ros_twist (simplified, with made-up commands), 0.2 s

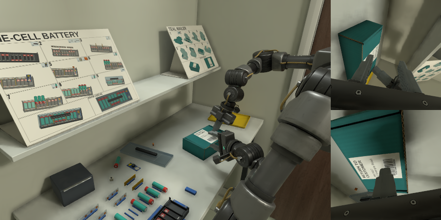R 500 29 100, 23 27 -94, -97 0 -24, 0. L 432 148 132, 93 -29 -23, 24 0 97, 50. Base. Camera -10 840 613, 67 -63 -39, -68 -73 0

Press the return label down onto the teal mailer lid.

right_twist: {linear: {x: -0.001, y: -0.144, z: 0.158}, angular: {x: 0.01, y: -0.01, z: 0.00}}
right_gripper: {position: 0.038}
left_twist: {linear: {x: 0.000, y: 0.000, z: 0.000}, angular: {x: 0.00, y: 0.00, z: 0.00}}
left_gripper: {position: 0.050}
cmd_vel: {linear: {x: 0.000, y: 0.000}, angular: {z: 0.00}}
